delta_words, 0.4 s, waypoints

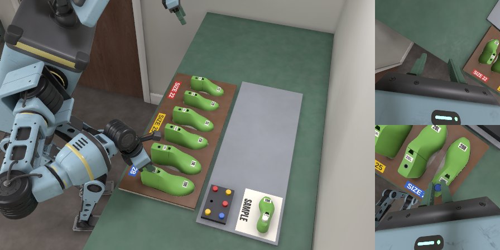R -124 1006 725, 32 93 16, 46 -1 -89, 17. L -21 911 1446, 42 91 2, 4 0 -100, 53. Base. Camera 1099, 0 74 67, 100 0 0

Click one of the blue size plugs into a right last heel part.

R down 2 tipleft 1 open 13 L right 1 up 1 near 1 tipaway 0 B500500500
